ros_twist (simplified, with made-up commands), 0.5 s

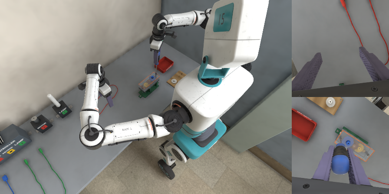R 432 -20 256, 1 1 -100, -52 85 0, 29. L 426 367 186, 0 0 -100, 100 6 0, 87. Base. Camera -112 483 1006, 42 -32 -85, -62 -78 -2

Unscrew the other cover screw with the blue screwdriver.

right_twist: {linear: {x: 0.001, y: -0.002, z: 0.028}, angular: {x: 0.00, y: 0.00, z: -0.14}}
right_gripper: {position: 0.000}
left_twist: {linear: {x: -0.001, y: -0.072, z: -0.007}, angular: {x: 0.00, y: 0.00, z: 0.01}}
left_gripper: {position: 0.087}
cmd_vel: {linear: {x: 0.000, y: 0.000}, angular: {z: 0.000}}
